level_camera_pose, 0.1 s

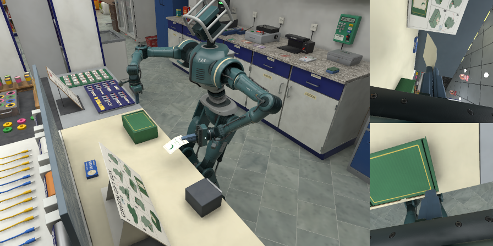R -308 748 1424, 1 100 1, -47 0 88, 0. L -15 771 1051, -96 2 -27, -2 -100 0, 0. Base. Camera 906, -1 54 84, 100 1 0
R423687606501600501453500588000 L496693513404502473498400500000 B500500500

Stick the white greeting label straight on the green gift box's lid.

R423687606501600501453499588000 L488693524404501474498400500000
